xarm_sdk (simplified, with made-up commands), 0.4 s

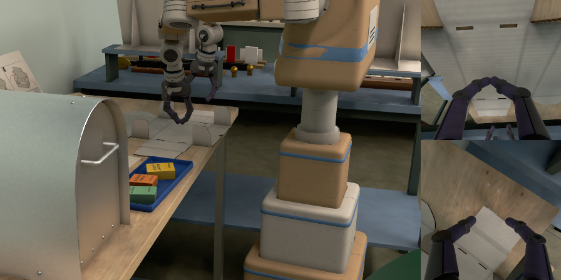R 462 -226 53, 22 -13 -97, -79 -60 -10, 54, tips 0 -36 146, 0 35 147. L 426 21 46, 1 -27 -96, 100 4 0, 0, tips 0 6 146, 0 -7 146. Base. Camera -248 1589 580, 32 -89 -33, -94 -35 2
right.set_servo_cartesian([462.4, -226.1, 53.5, -174.3, -13.5, -54.3])
right.set_gripper_position(367)
right.move_thumb(0.0, -35.8, 145.9)
right.move_index(0.0, 35.2, 146.8)
left.set_servo_cartesian([426.5, 21.4, 46.0, -179.8, 15.7, 92.5])
left.set_gripper_position(0)
left.move_thumb(0.0, 6.2, 145.8)
left.move_index(0.0, -7.2, 146.3)
base.move(0.0, 0.0, 0.0)

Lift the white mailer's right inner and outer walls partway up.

right.set_servo_cartesian([464.4, -225.0, 19.2, -173.6, -13.6, -53.8])
right.set_gripper_position(369)
right.move_thumb(0.0, -35.9, 145.9)
right.move_index(0.0, 35.1, 147.3)
left.set_servo_cartesian([427.1, 22.3, 15.6, -179.9, 15.8, 92.7])
left.set_gripper_position(2)
left.move_thumb(0.0, 3.7, 144.7)
left.move_index(0.0, -3.3, 144.6)
base.move(-0.1, 0.0, 0.0)
